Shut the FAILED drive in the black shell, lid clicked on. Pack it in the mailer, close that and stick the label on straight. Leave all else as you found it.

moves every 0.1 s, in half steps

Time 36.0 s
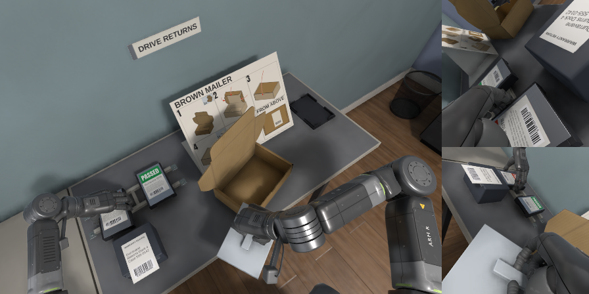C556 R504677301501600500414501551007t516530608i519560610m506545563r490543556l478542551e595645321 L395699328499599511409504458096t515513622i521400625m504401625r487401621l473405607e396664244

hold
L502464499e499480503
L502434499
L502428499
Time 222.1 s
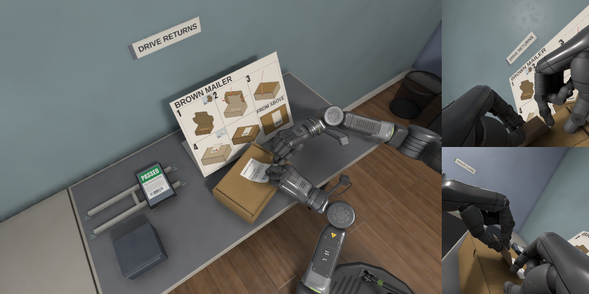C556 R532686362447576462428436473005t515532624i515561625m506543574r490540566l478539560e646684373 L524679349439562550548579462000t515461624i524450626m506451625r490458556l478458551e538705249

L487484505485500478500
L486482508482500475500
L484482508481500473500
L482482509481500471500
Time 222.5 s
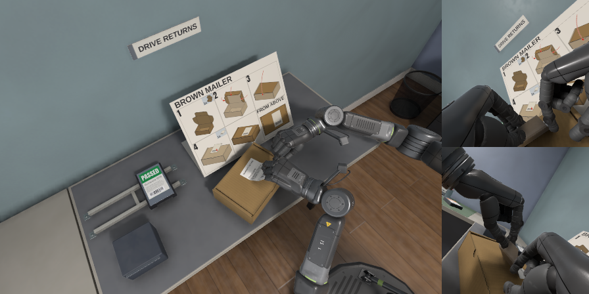C556 R532686362447576462428436473005t515532624i515561625m506543574r490540566l478539560e646684373 L522677351452577541561564453000t515461624i524450626m506451625r490458556l478458551e538700256

L480484510481500471500e495458538
L480486510481500473500e494458534
L482488509484500474500m500505498r500499499e495462532
L486492508487500477500e495466526
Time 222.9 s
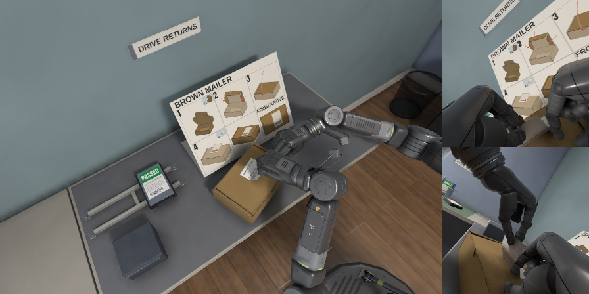C556 R532686362447576462428436473005t515532624i515561625m506543574r490540566l478539560e646684373 L519674353468590531571544446000t515461624i524450626m506451625r490457556l478458551e537692263

Rt499490502 L488492507489500483500e489464517
L491494504491500488500e488468509
L494496502495500491500e489476504
L496498501496500495500
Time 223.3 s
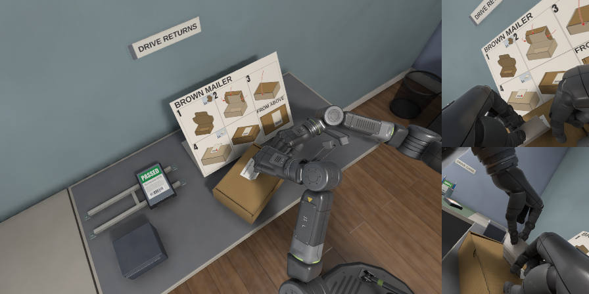C556 R532686362447576462428436473005t515532624i515561625m506543574r490540566l478539560e646684373 L518674353476594525575535444000t515461624i524450626m507451625r490457556l478458551e535686265

hold
hold
hold
hold
L499498498
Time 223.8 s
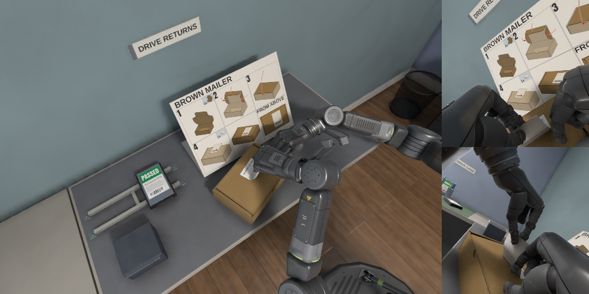C556 R532685362447576462428436473005t515532624i515561625m506543574r490540566l478539560e646684373 L517674354476594525575534443000t515461624i524450626m507451625r490457556l478458551e535685266

L499496498
L499494498
L501494497
L501494497
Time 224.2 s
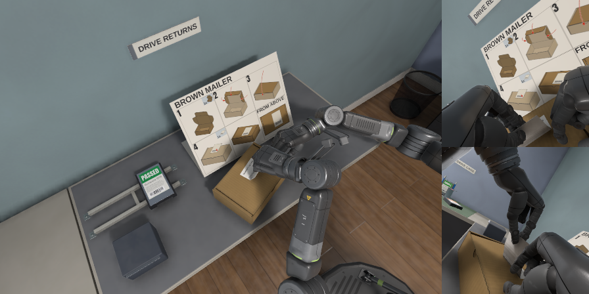C556 R532686362447576462428436473005t515532624i515561625m506543574r490540566l478539560e646684373 L517673354476594525575534443000t515461624i524450626m507451626r490457556l478458551e535685266

L501492497
hold
L501490497
hold
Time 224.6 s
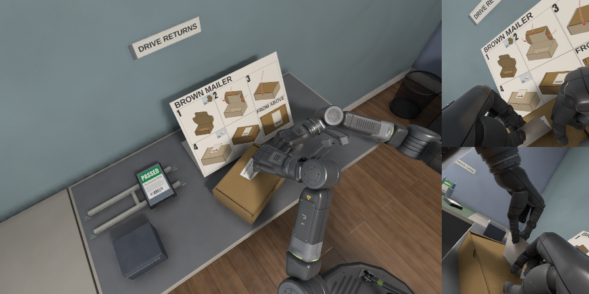C556 R532685362447576462428436473005t515532624i515561625m506543574r490540566l478539560e646684373 L517673354476594525575534443000t515461624i524450626m507450626r490457556l478458551e535684266

R501498497500500500500t498490502 L501498497
hold
hold
Rt499493501
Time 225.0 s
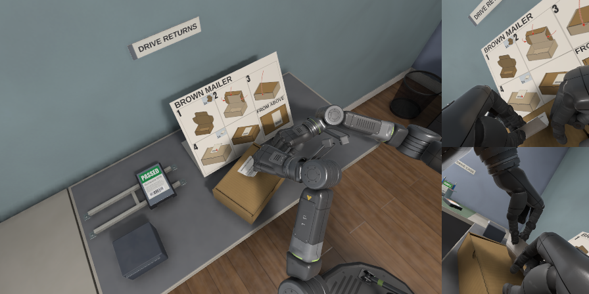C556 R532685362447576462428436474007t515530625i515561625m506543574r490540566l478539560e646684373 L517673354476594525575535443000t515461624i524451625m507450626r490457556l478458551e535684266

hold
Rt499494500
hold
Rt498495500 L502498495503500501500
L504500494504500505500
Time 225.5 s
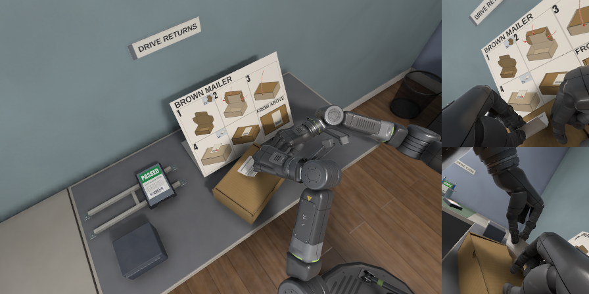C556 R532685362447576462428436474007t515530624i515561625m506543574r490540566l478539560e646684373 L518673354475593526575535444000t515461624i524451625m507450626r490457556l478458551e535685266

Rt498496501 L507506491507500508500
L509510490509500514500m499506496
Rt499497501 L510512488513500518500
L512516487515500522500
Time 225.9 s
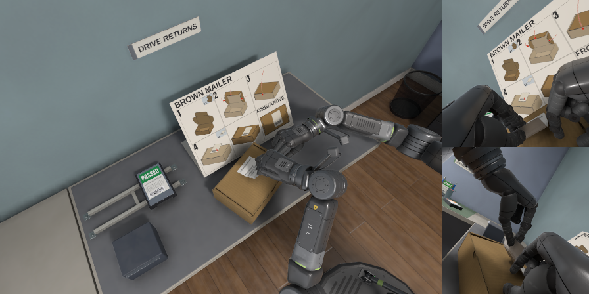C556 R532685362447576462428436474007t515530625i515561625m506543574r490540566l478539560e646684373 L519675352467589531571545446000t515461624i524451625m507450625r490457556l478458551e535689262

Rt499497500 L514520486515500524500
Rt499497500 L514522486516500526500
Rt499498500 L513522489518500525500
L511522489518500525500
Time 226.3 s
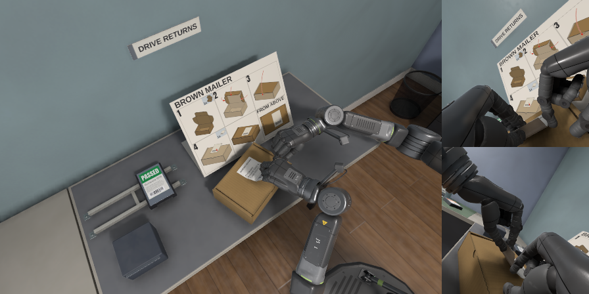C556 R532685362447576462428436473006t515531624i515561625m506543574r490540566l478539560e646684373 L521679350451576542561565453000t515461624i524451625m507450625r490457556l478458551e535697255

L511522489515500524500
Rt499499501 L509522490515500522500e501524468
L505520492513500518500e498518473
L504516494511500517500
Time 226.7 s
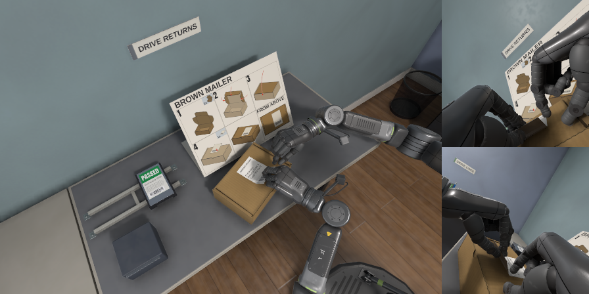C556 R532685363447576462428436473005t515532625i515561625m506543574r490540566l478539560e646684373 L522683349441564549550577461000t515461624i524451625m507450625r490457556l478458551e535703248

L502514495509500514500
R499498496 L503510497508500510500
L501506497504500505500
L499504498
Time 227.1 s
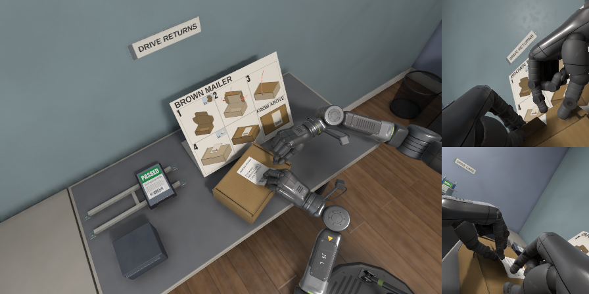C556 R532685362447576462428436473006t515532625i515561625m506543574r490540566l478539560e646684373 L523685349437558552545582464000t515461624i524451625m507450625r490457556l478458551e536705246

Rt499499500 L497502499501500502500
hold
hold
R499496498
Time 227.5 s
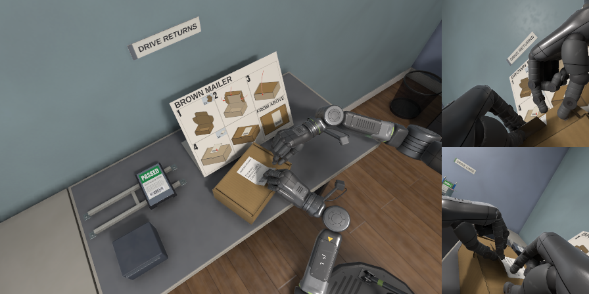C556 R532685362447576462428436473005t515532625i515561625m506543574r490540566l478539560e646684373 L523685349436557552544582465000t515461624i524451625m507450625r490457556l478458551e536705245

R499486496t500499500
R492476496 L498500501
R470474494499502498500t501500500 L498498501499502498500
R444480493499504498500t501501500 L496498501
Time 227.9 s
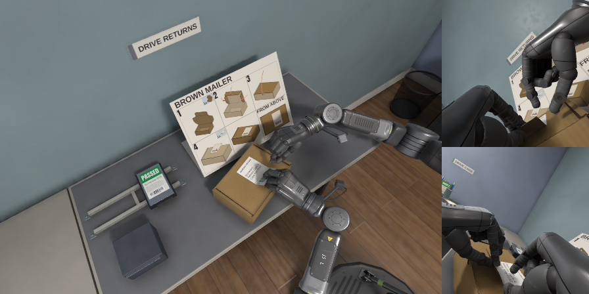C556 R528682362448576462427437474006t515531625i515561625m506543574r490540566l478539560e644682374 L523685349437557553545582464000t515461624i524451625m507450625r490457556l478458551e536705245

R424488492499506496500 L496498500
R417492491500506496500 L497498499498502501500
R420496492500506496500
R428496491499506496500 Lt503486495
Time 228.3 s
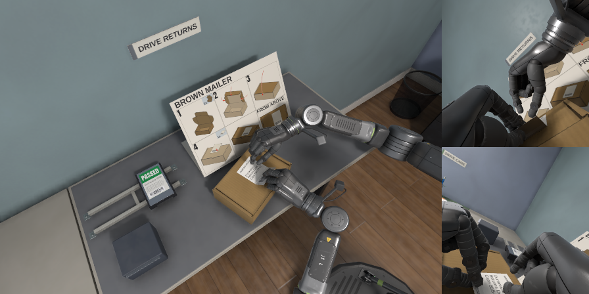C556 R512681361449577463424439477005t515532625i515561625m506543574r490540566l478539560e628679370 L522684349437557553544582463000t515461624i524450626m507450625r490457556l478458551e535705245

R454506492
R481510494
hold
R502502499
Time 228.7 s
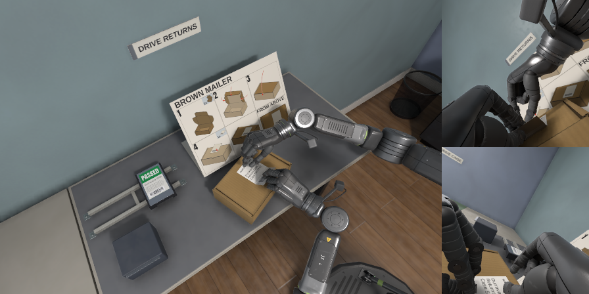C556 R508683360449577463423439479005t515532625i515561625m506543574r490540566l478539560e623678367 L522684349437557553544582463000t515461624i524450626m507450625r490457556l478458551e535705245

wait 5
R502498499
hold
hold
hold
R502502499
R502508499
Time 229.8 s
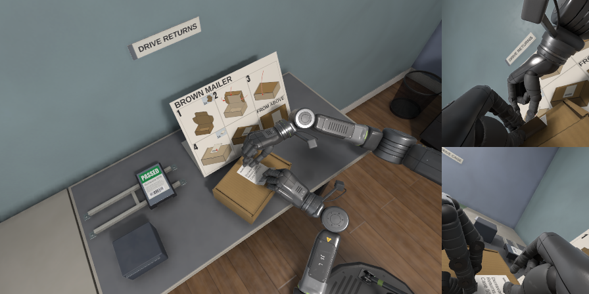C556 R508683360449577463424439479005t515532625i515561625m506543574r490540566l478539560e623678367 L522684349437557553544582463000t515461624i524450626m507450625r490457556l478458551e535705245

R499510498
R499508498
R501506497
R502504499 Lt502489496i498505498m499504498
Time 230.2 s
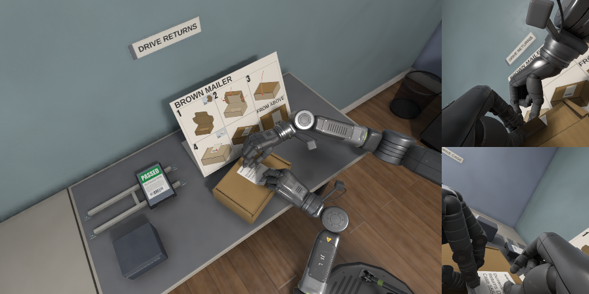C556 R508685360448577463424439479004t515533624i515561625m506543574r490540566l478539560e623679367 L522684349437557553544582463000t515461624i524450626m507450625r490457556l478458551e535705245

Re501496502 Lt501496499i500502499m500501499
Lt500501500i500499500m500499500
Rt499497500 L500498500t500502500m500499500
Lt500503500i499499500m500498500
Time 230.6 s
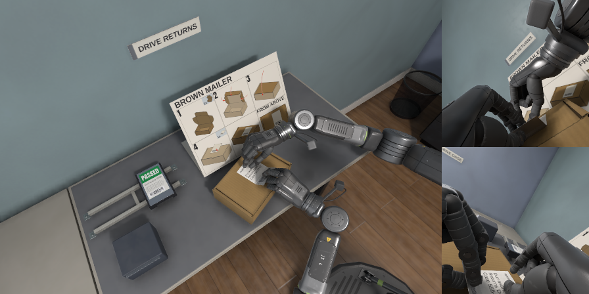C556 R508685361449577463424439479003t516534624i515561625m506543574r490540566l478539560e623679367 L522684349437557553544582463000t515462624i524449626m506449625r490457556l478458551e535705245

Lt500503500i500498500m500498500
Rt499496501 Lt500507500i500493500m500493500r500501501l500501501
Lt501512500i500486501m500489500r500501502l501503503
Lt501513500i500490500r500501505l501503504
